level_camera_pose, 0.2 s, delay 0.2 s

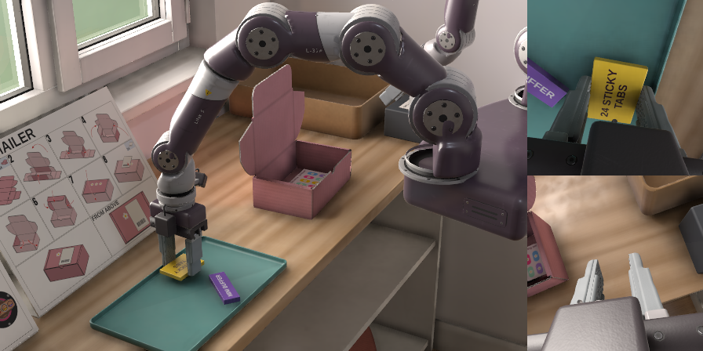R 274 706 1862, -50 74 44, 66 -1 75, 30. L -169 845 1386, 0 100 0, -83 0 56, 49. Base. Camera 877, -1 44 90, 100 2 0
R569676716450574544566499575030 L458711597500600500417500556049 B500500500

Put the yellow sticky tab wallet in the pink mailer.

L458703597500600500417500556045
